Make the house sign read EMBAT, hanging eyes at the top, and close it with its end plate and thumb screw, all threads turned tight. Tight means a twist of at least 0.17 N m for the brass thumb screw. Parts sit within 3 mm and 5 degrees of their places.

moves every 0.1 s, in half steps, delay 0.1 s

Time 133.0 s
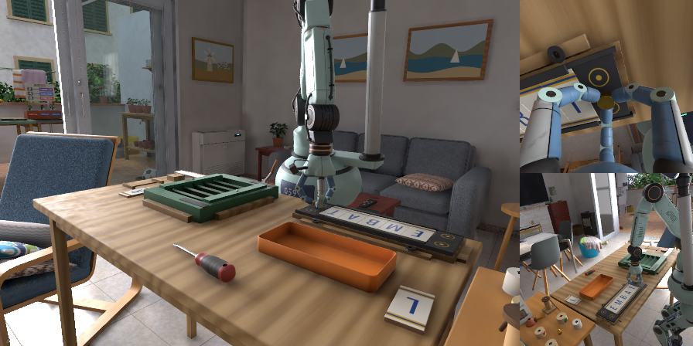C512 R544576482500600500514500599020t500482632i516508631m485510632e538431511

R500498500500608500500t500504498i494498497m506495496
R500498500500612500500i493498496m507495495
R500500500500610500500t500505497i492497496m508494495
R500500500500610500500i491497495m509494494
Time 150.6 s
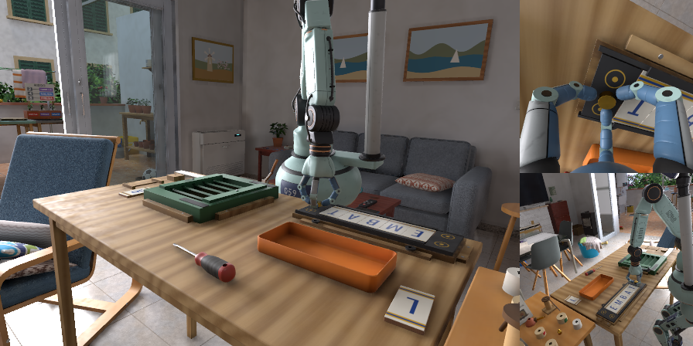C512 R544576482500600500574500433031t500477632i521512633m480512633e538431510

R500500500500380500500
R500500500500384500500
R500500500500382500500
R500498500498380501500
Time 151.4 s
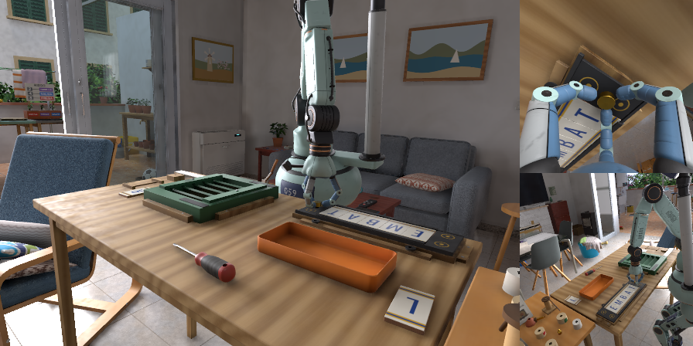C512 R544576482500600500548500588031t500477632i521512633m480512633e538431511

R500500500500394500500
R500500500500436500500t500504500i495497500
R500500500500478500500t500499499i495497499m500500499
Rt500500498i497498498m504499498
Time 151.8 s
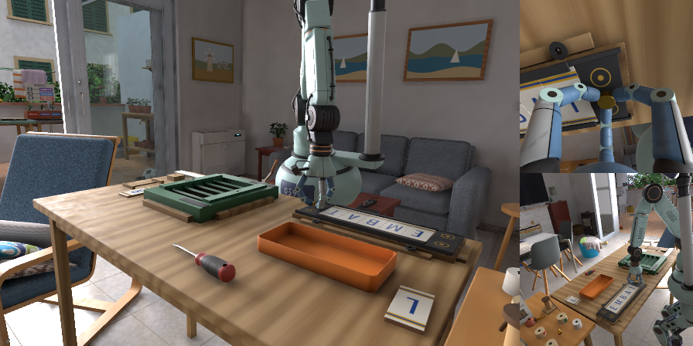C512 R544576481500600500488500599021t500482634i516509634m483509633e538431511

Rt500503497i495497496m507497496
R500500500500512500500t500506497i492495494m510495494
R500500500500552500500t500509495i488493491m514493491
R500500500500592500500t500509495i487492490m515492490
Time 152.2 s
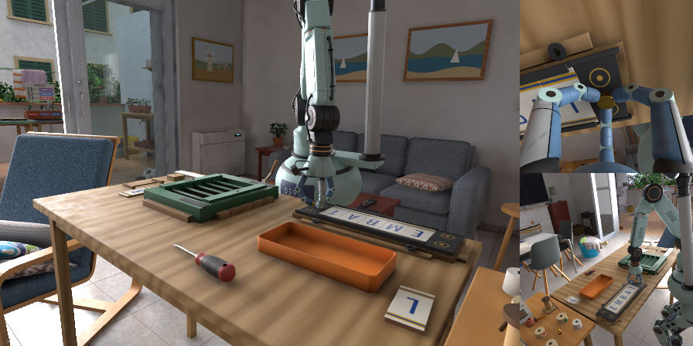C512 R544576482500600500497500600019t500482632i515508633m484509633e538431511

R500500500500608500500t500510494i485492489m515491489
R499500498500612500500t500511493i483492487m516490487
R499500498500612500500t500512492i481491485m518488485
R500498500500614500500t500513492i481490484
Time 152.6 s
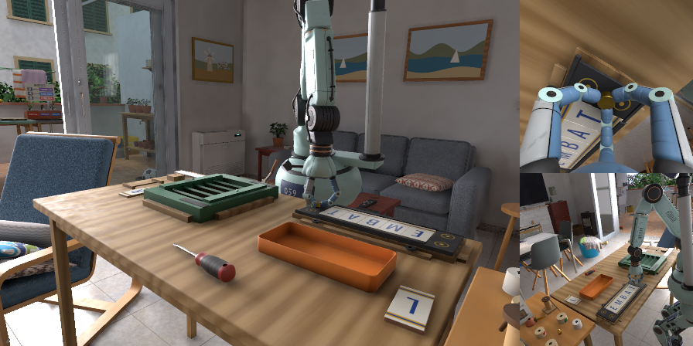C512 R544576482500600500570500571018t500483631i515508632m485509632e538431510

R500498500500614500500
R500498500500612500500
R500498500499612498500
R500498500499612498500
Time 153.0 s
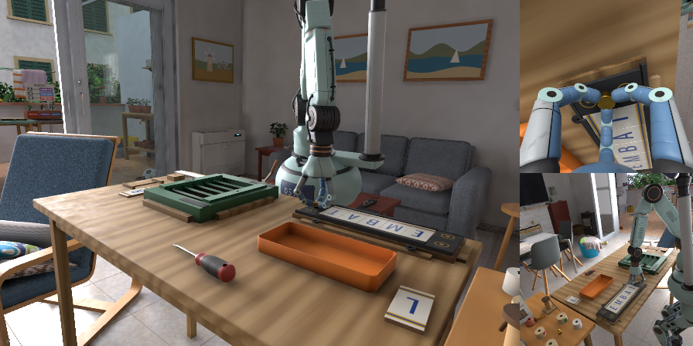C512 R544576482499600500600501494018t500483632i515508632m485509632e538431510

R500498500500614500500
R499498498500614500500
R499498498499614498500
R498498501499612498500m518487484
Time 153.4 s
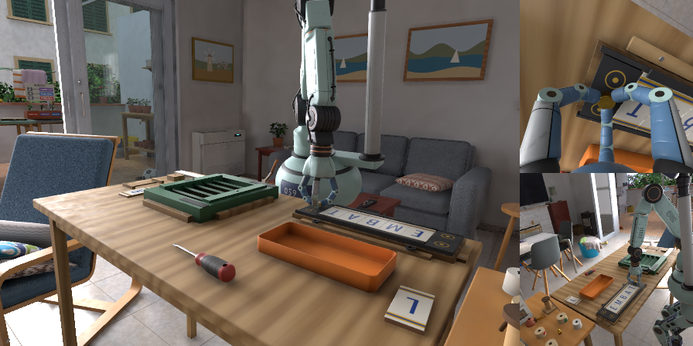C512 R544576482499600500561501420018t500483632i515508632m485509632e538431510

R498498501499612498500
R500498500499612498500
R500498500499614498500
R498498501500614500500
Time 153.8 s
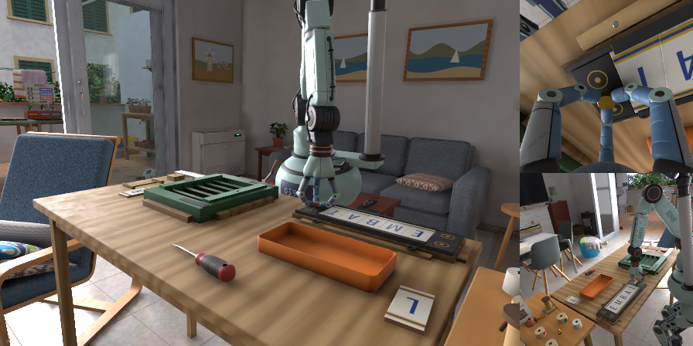C512 R544576482500600500480500402018t500483632i515508632m486509632e538431510

R498498501500612500500t500512492i480491483m517486484
R500498500498614501500
R500498500498612501500t500510494i482493486m514487487
R500498500500600500500t500509495i483495488m512488489
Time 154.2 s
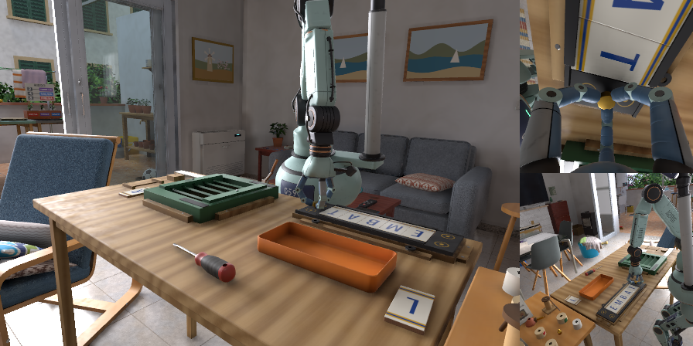C512 R544576482500600500408500460018t500482632i516506632m487510632e538431510

R500498500500562500500t500510494i481495486m513486487
Rt500512493i479495485m514484486
Rt500513492i478496484m514482484
R498498501
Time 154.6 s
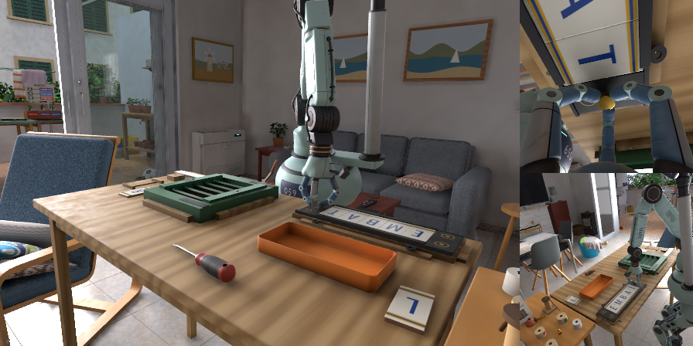C512 R544576481500600501401500486018t500482632i516504632m487511632e538431510

Ri478497484m514481484
R498498501498512501500
R500498500498554501500
R500498500499586498500
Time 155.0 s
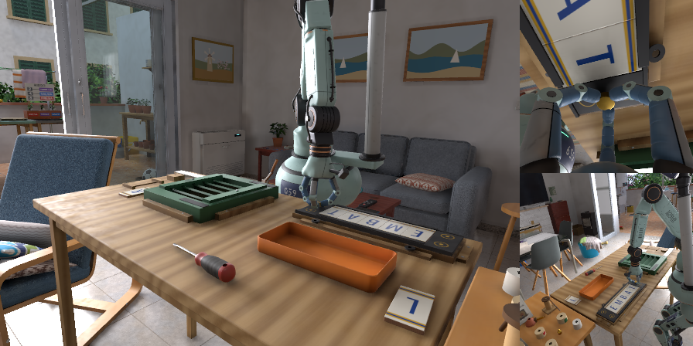C512 R544577482499600500400500494018t500482632i516504632m487511632e538431510

R500498500499562498500i478499484m513480484
hold
Ri478502486m512477485
hold
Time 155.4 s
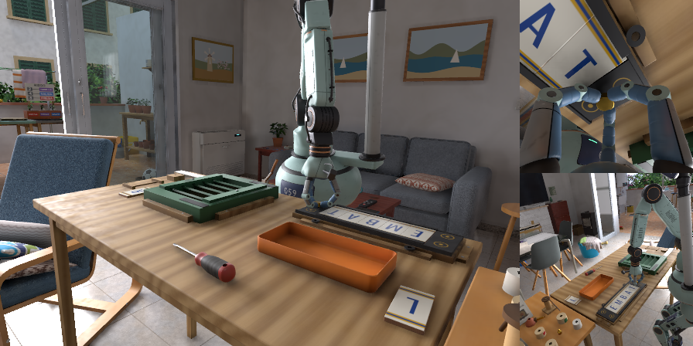C512 R544577482500600500404500529017t500483632i515502631m488513631e538431510

Ri478504486m511476484
hold
R500496500
R500494500i478505486m511475484
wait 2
R500494500500552500500i478506485
R500496500500592500500
R500496500500566500500
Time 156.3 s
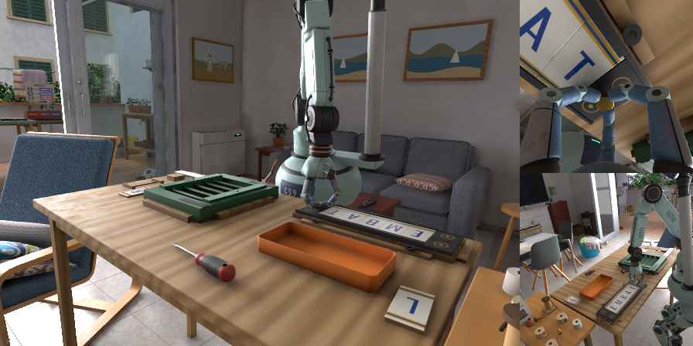C512 R544577481500600500409500542017t500482632i514503632m487512632e538431510

R503494501500524500500i482500486
R502494499i486495488
Rt500514491i488493489
Rt500511494i491494492m509481488
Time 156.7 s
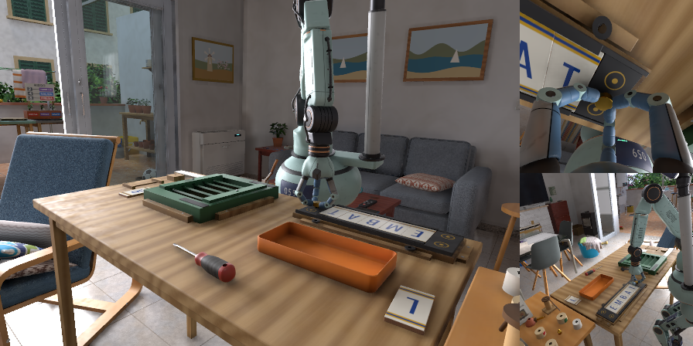C512 R543577482501600500425501566017t500481632i506513631m489512632e537431510

Rt500504498i497498497m504495497
R503494498501502502500t500499500i501501500m499501500
Rt500497500i503502500m497501500
Rt500495500i504502499m494501500
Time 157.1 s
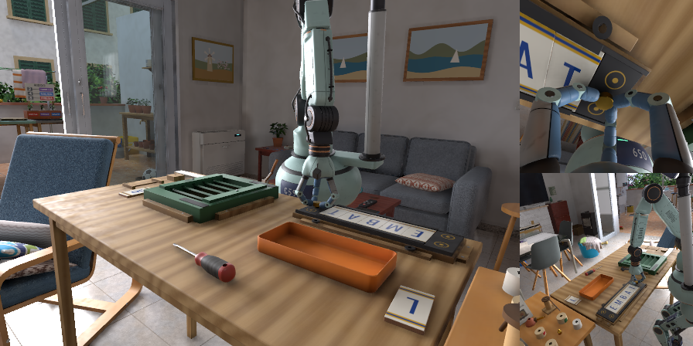C512 R544576482500600500426500567021t500480633i508515632m489515632e538431510

Rt500486502i520508502m483506502
R500500500t500488502i520504503m481506502
Ri516501503m486502502
Rm495499501
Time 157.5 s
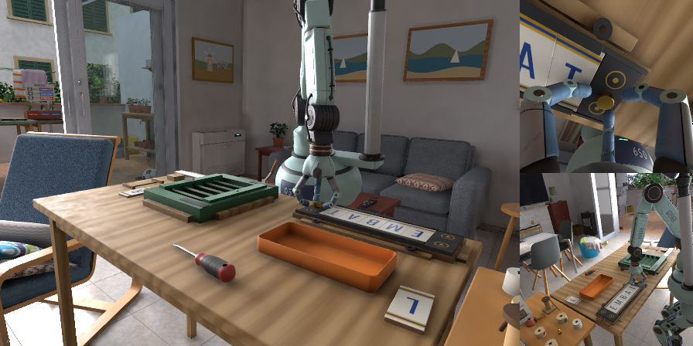C512 R544576481500600500426500567049t500467634i525519634m473519634e538431511

hold
Ri501499500m501499500
R500498500
R500492500t500499503i505502506m496502506
R500474500t500487511i513507511m487507511
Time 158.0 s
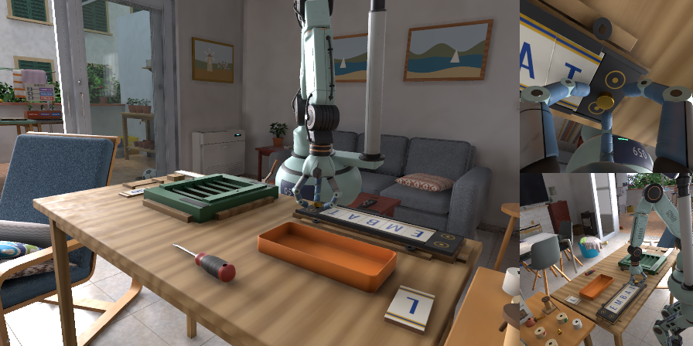C512 R544575481500600500426500567052t500466635i529517635m470518635e538431511

R500454500t500482511
R500428500i511506506m489506506
R501414502
R501424502
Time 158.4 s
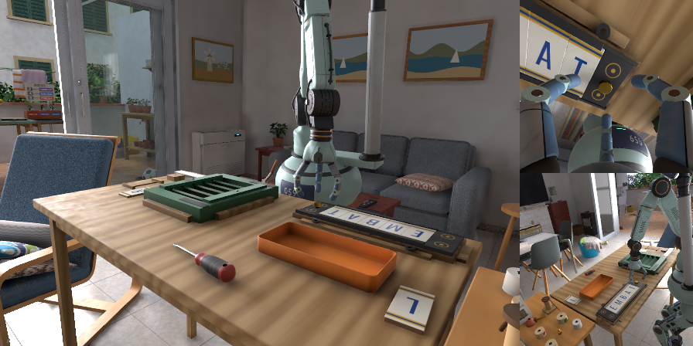C512 R544563481500600500426500567085t500449647i543525646m456525646e538425521

R500446500500500500500t500499500
R499474498
hold
hold
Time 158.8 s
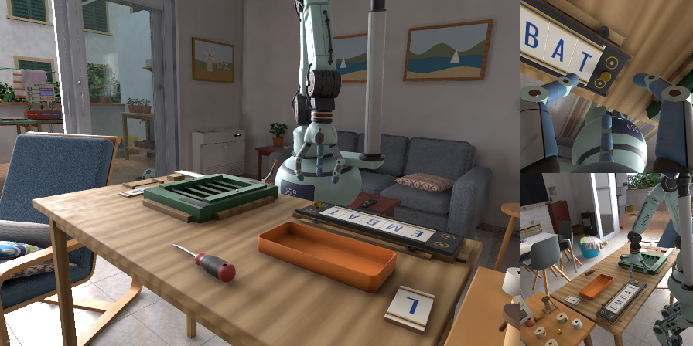C512 R544553482500600500426500567088t500447646i545526646m455526647e539420533

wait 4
R502502499
hold
R500502500
hold
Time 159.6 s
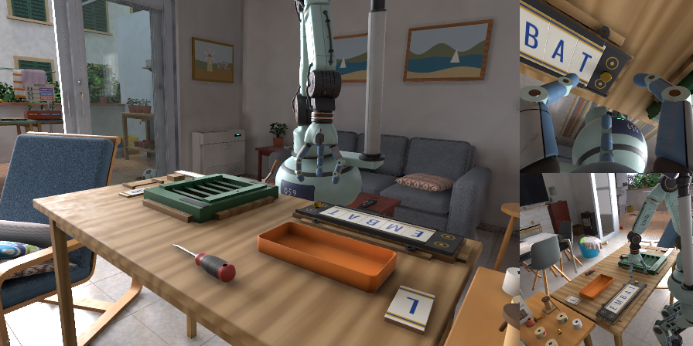C512 R544554481500600500426500567088t500447646i545526646m455526647e539420532

hold
hold
hold
hold
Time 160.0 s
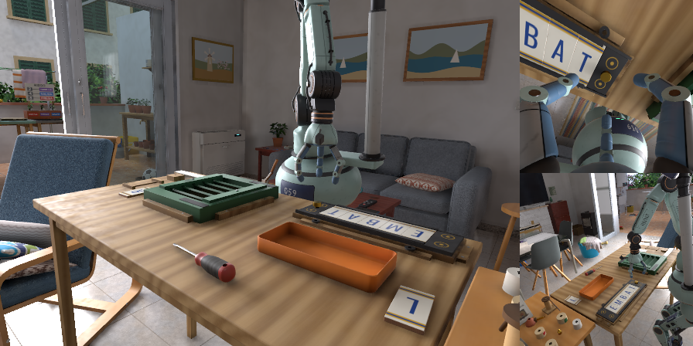C512 R544554481500600500426500567088t500447646i545526646m455526647e539420532

hold
hold
hold
hold
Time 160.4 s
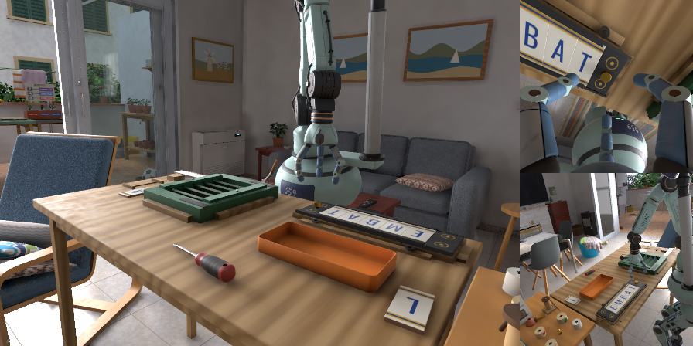C512 R544554482500600500426500567088t500447646i545526646m455526647e539420532

done
